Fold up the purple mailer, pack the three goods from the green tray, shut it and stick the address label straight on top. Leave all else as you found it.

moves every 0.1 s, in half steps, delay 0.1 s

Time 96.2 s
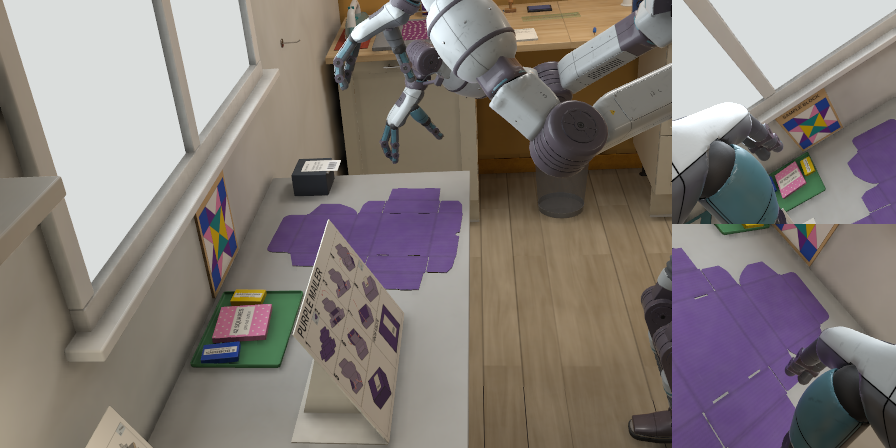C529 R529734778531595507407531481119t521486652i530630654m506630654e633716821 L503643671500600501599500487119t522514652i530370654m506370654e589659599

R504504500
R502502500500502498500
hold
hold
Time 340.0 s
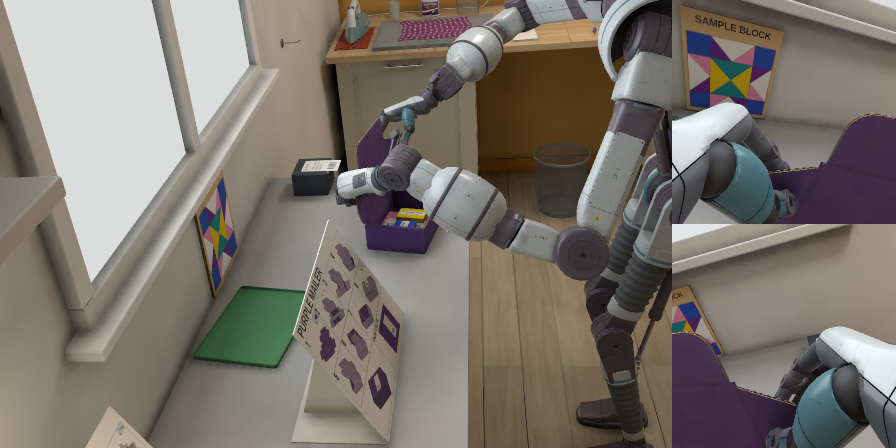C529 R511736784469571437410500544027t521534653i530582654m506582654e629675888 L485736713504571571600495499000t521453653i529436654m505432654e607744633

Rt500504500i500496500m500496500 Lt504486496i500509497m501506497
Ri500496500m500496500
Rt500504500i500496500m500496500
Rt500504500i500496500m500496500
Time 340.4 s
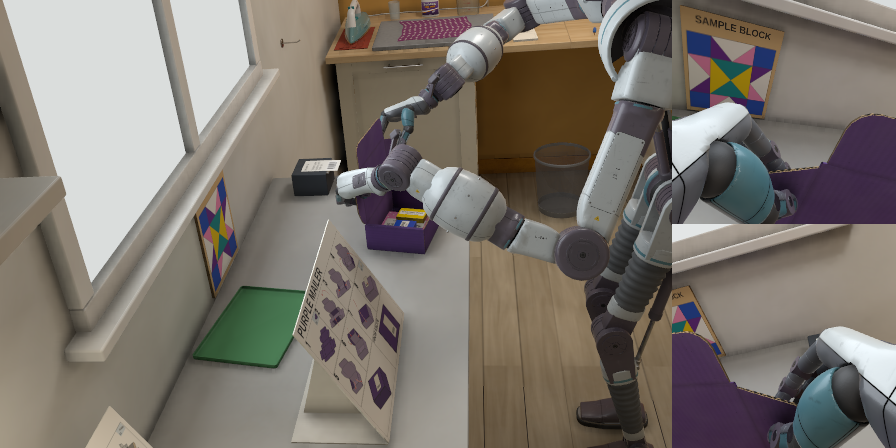C529 R511736784469571437410500544017t522539653i530576654m506577654e629675888 L485736713504571571600495500000t522453653i530436655m506431654e606744633

Rt500504500i500495500m500496500
Rt500504500i500495500m500496500
Rt500504500i500495500m500495500
Rt500504500i500495500m500495500
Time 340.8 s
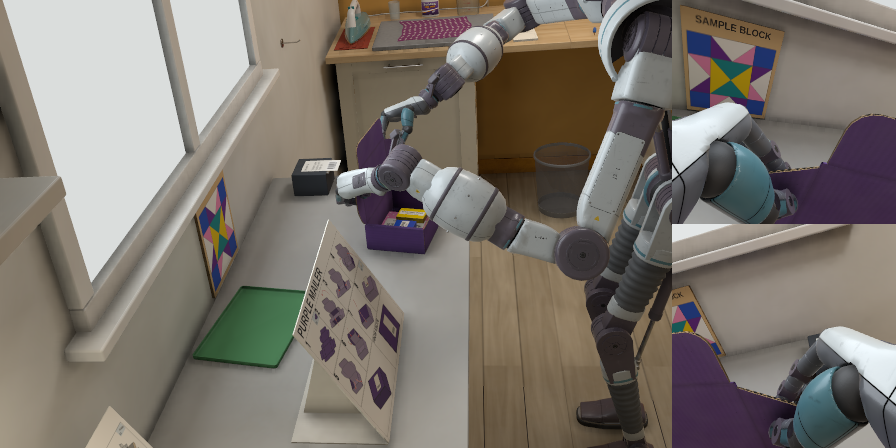C529 R511736784469571437410500544007t522544653i530571655m506572654e629675888 L485736712504571571600495500000t522453653i530436655m506431654e606744633

Rt500504500i500495500m500495500
Rt499500500i500497500m500498500
Rt500505498i500497498m500500499
Rt501510496i500495497m500499498
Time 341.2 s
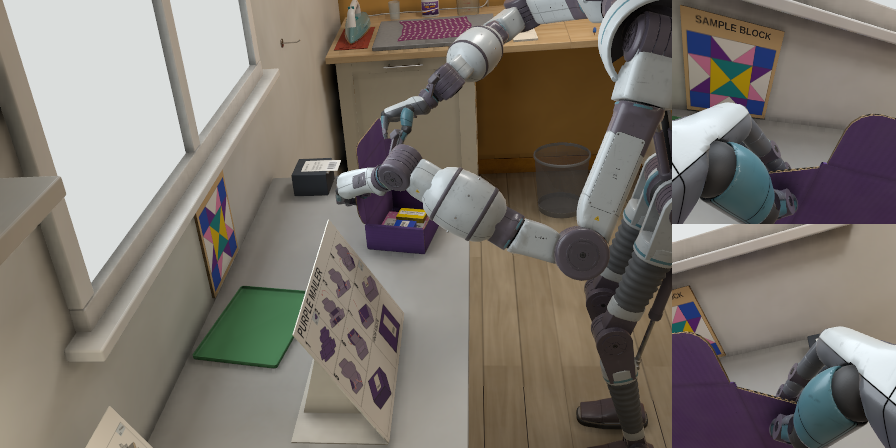C529 R511736784469571437410500544001t522546654i530567655m506567655e629675888 L485736713504571571600495500000t522453653i530436655m506431654e606744633

Rt501515495i500493496m500497498
Rt501513496
R500498500t501511496i499492497
hold
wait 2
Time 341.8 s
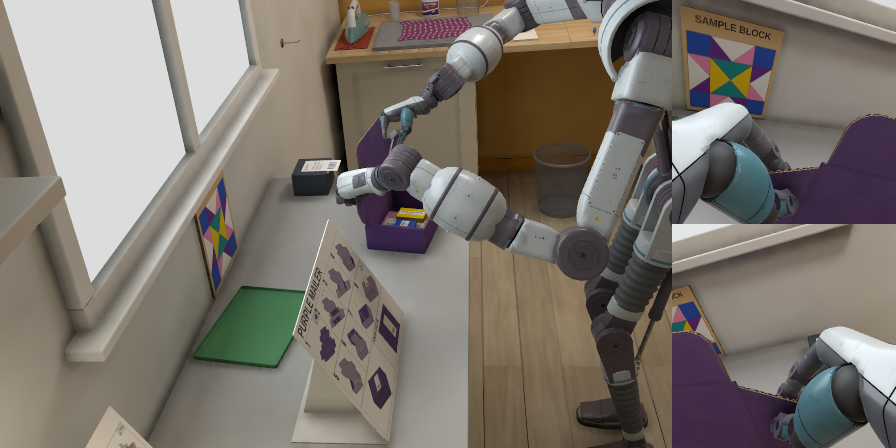C529 R511736784469571437410501544000t522548652i530567654m506568654e629675888 L485736713504571571600495499000t522453653i530436655m506431654e606744633

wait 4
R498500500
R485500506500494500500 L500500498
R469500510500488500500 L502500498498496502500
R459500513500484500500 L502500498498496504500
R459500513500484500500 L502500498500496504500
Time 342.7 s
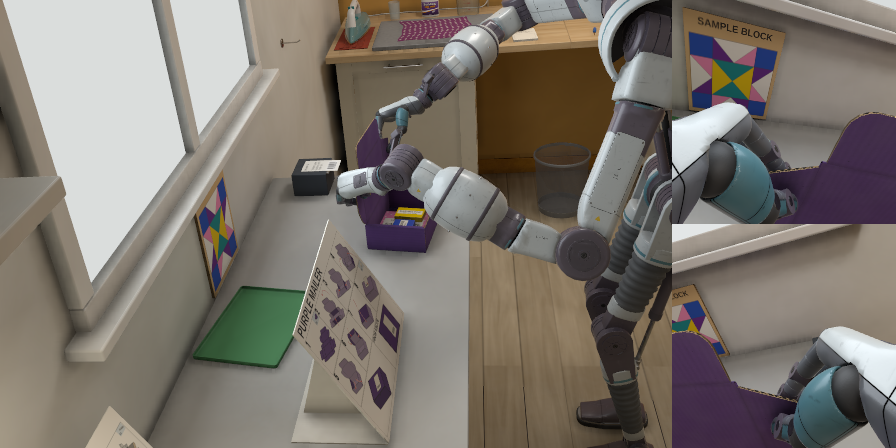C529 R507736785473571435408501539000t521548652i529566654m506567654e627674888 L485736712502571570600496501000t522453653i530436655m506432654e607744633

R459498511500484500500 L502498496500496504500
R459500511500484500500 L502498496500496502500
R457500509500484500500e459458491 L500498496500496502500
R463500509500490500500e461458491 L500500496500496502500
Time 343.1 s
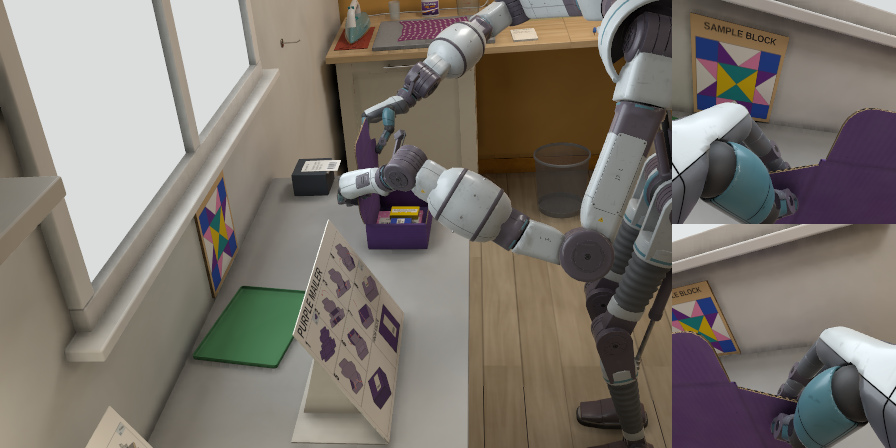C529 R498736787481571432404501527000t522548652i529566654m506567654e621669886 L486736712499571571600498504000t522453653i530435655m506432654e609745634

R484500504500508500500e491498495
R510500499502528500500e520542502 Lt503486495m500504498
R526500495502542500500e530564500
R529500490500548500500e523572493
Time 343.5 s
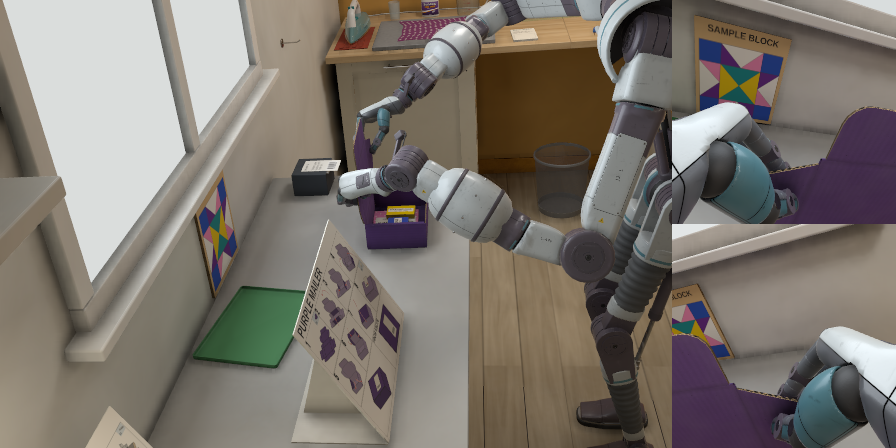C529 R496736787475571434407501536000t522548652i529566654m506568654e618668885 L485736711497571571600499505000t523453653i530435655m506433653e610746634

R527500487500550502500e510572483 L500498498
R522502479500550502500m500495498
R521500475500550500500
R520500469500550500500i500494498m501493497
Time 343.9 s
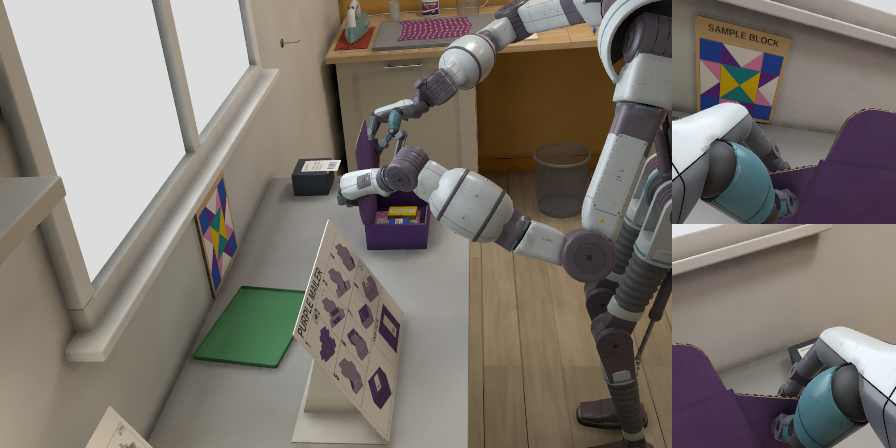C529 R501736785453571447425500567000t520548652i529565654m506570655e620682882 L485736711497571570600499505000t522453653i530435655m506432653e610746634

R520500461500546500500e447552444
R514502452500540500500e440550437
R506500447500530500500e442542436
R498504450500518500500i500491497m500495498e451532445
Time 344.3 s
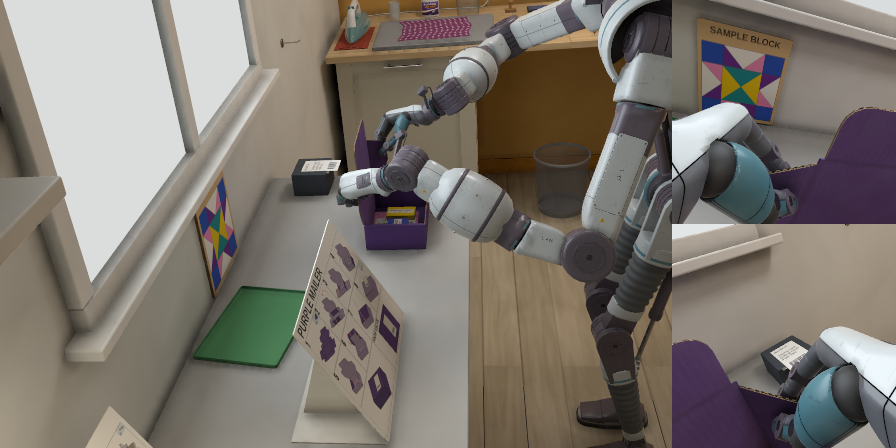C529 R504735779439571464450500586000t521549652i529568655m506567654e611692872 L485735710497571570600499505000t522452653i530435655m506432653e610746633

R489500457
R487502459t501511497m499500500
R490502467
R495504476 Li499511496m500504499
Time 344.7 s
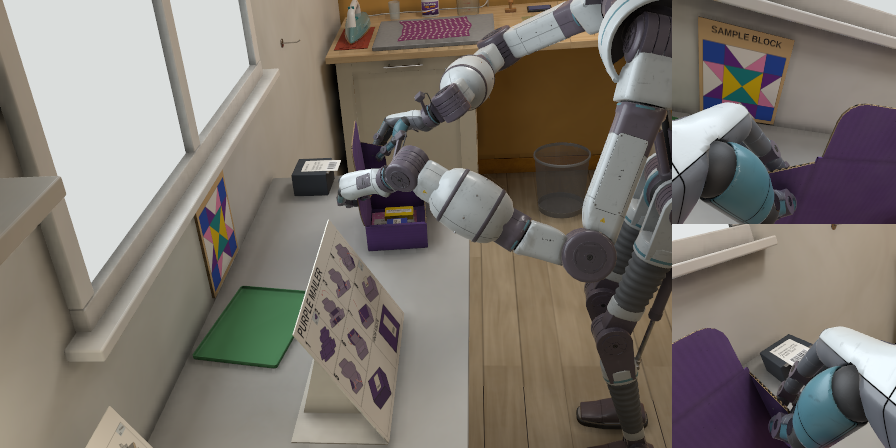C529 R502735772437571469456500590001t525548653i529574656m506565653e604697864 L485736710497571570600499506000t521452653i530434655m506433653e610745633

Rt497510497
hold
R498504486t496509497
Rt498504499i500492498
R500504486498494496500t501500500i500499500
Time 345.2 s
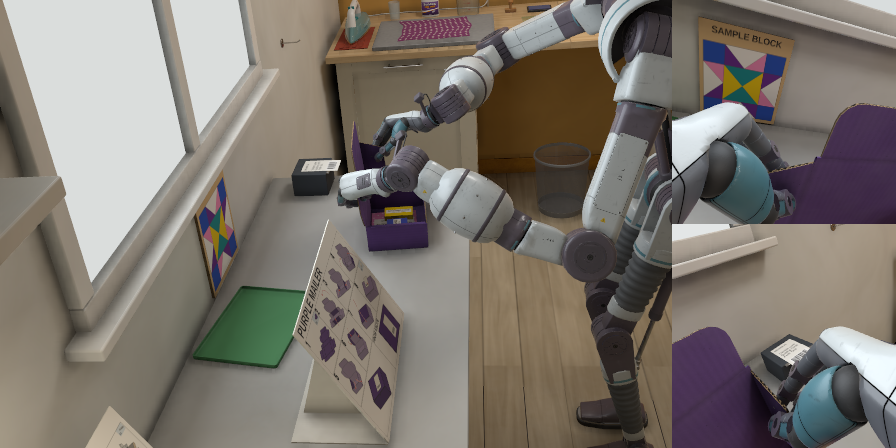C529 R502735771436571470456499590001t525549653i529575657m505566653e602698862 L485736710497571570600499506000t520452653i529434655m506433654e610745633

R503502488t500499500i500501500m500501500
R505502491500492496500m500501500 Lt507487496i500512495
R503502496500494496500t499500499i500498499m500502500
R504500498500494496500t499500499i500498499m500502500
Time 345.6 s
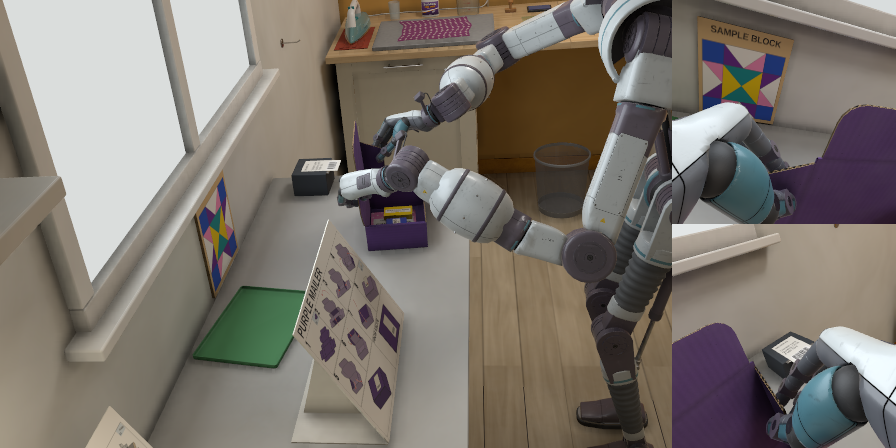C529 R503735770438572468455501589007t526546653i529580657m505567653e602698862 L485736710497571570600499505000t521452653i530435655m506432654e610746633

R503500496t499496499i500500498m500506500
R504498498500496496500t497490500i500502498m500510501
R504498498t496485500i501504497m500513501
R504496498498496496500t497486501i501505497m500513501
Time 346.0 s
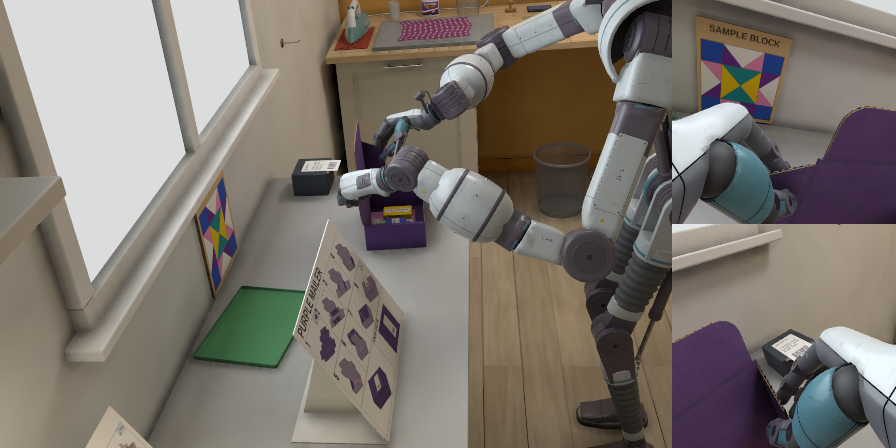C529 R503735771441573467453502588019t524540653i529584656m505575654e603697863 L485736711497571570600499505000t521452653i530435655m506432654e610746634

R506498497t498493500i501504497m500509500
R506496499500498498500
R505498491i501499499
R500498482i501497500e485498490
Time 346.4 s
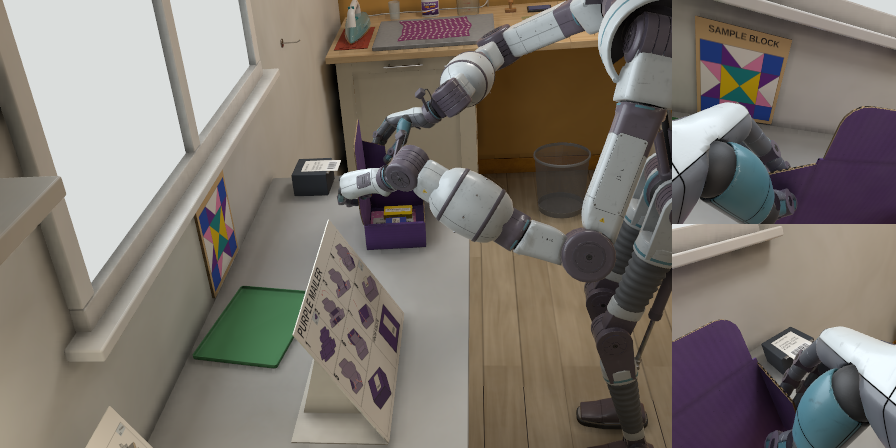C529 R505734770442574466452503588038t521530653i530591653m505586654e604696864 L485736711497571570600499505000t521452653i530435655m506432654e610746634

R497500472i501495500
R494500470i500494500
R492500471i500492500
R490500471i500491500
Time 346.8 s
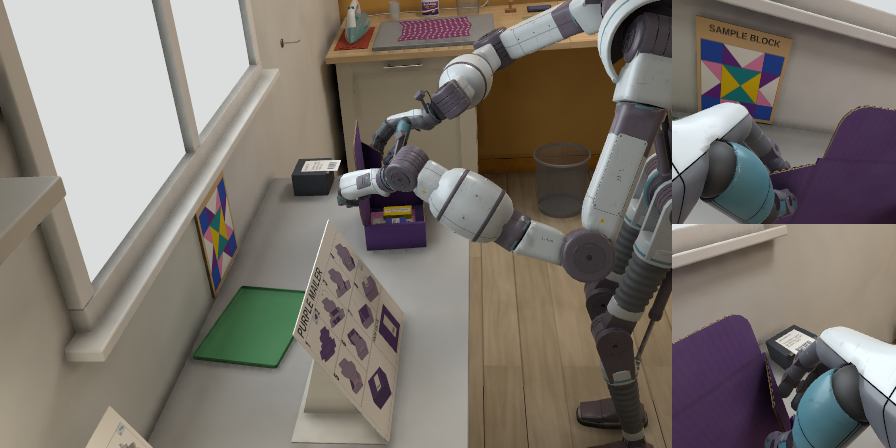C529 R504734766442574466453503588038t521530653i530590654m505586654e600697861 L485736711497571570600499505000t521452653i530435655m506433654e610746634

R491502479i500493500
hold
hold
Ri500498500
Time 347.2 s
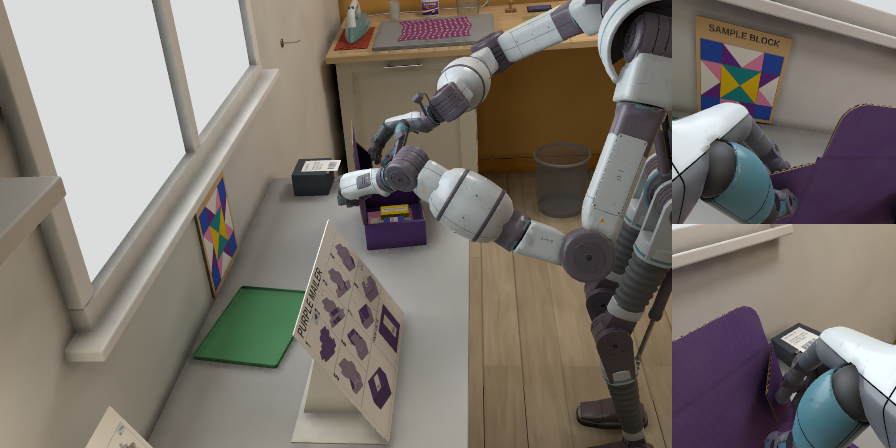C529 R503734762442574466452503588034t521530653i530583654m505586654e598698858 L485736711497571570600499505000t521452653i530434655m506433654e610746634

Rt500499500i501500500m500501500
R503500510500494500500t500495500i501505501m500505500
R506500530500486502500i501507501e531478543
R516498548500486504500i500508501e545470559
R527494557i500507500e552472560
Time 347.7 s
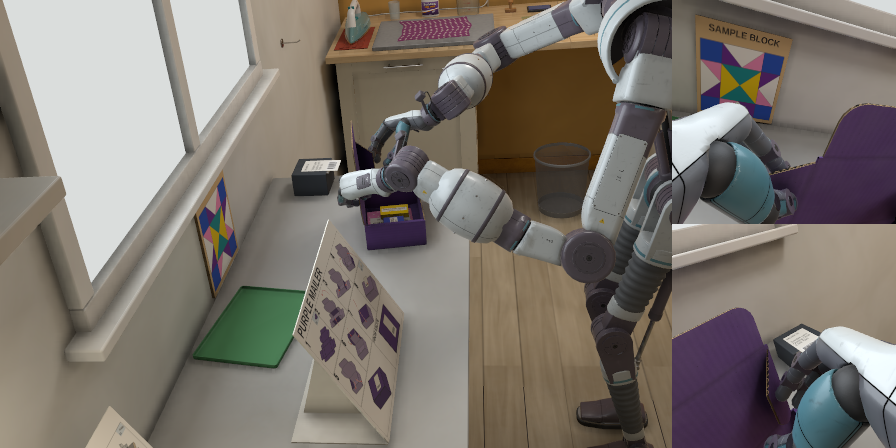C529 R503734766444574463447502585043t521526653i531588655m505590654e601697862 L485736711497571571600499505000t522452653i531434655m506433654e610746634

R535492558500494500500e555474556
R531490559500494500500i499501500e559470555
R509494561502480498500i499499500e560456559
R475498563505460493500i499498500e558436562
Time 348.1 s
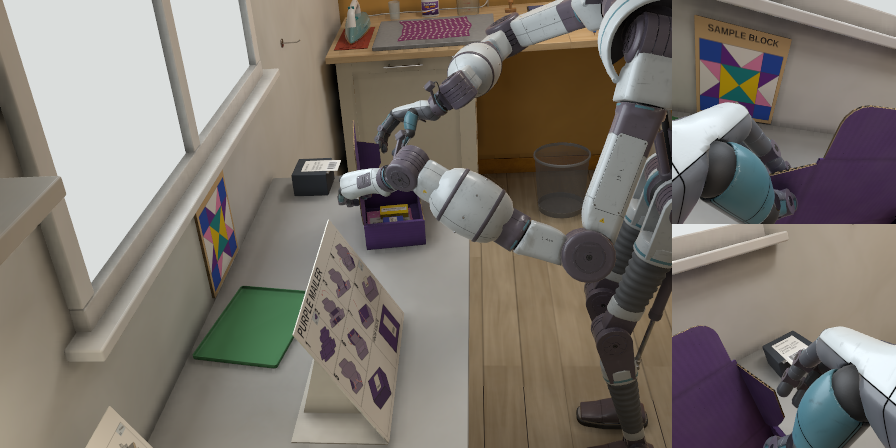C529 R510733778445574460442502582047t521525653i530593655m505591654e612691874 L486736711497571571600499505000t522452653i531435655m506433654e610746634

R452502568507448491500e549426557
R444496569505444491500i500499500e536424544
R444502557505444491500e516434528
R444500539503444496500e491440511
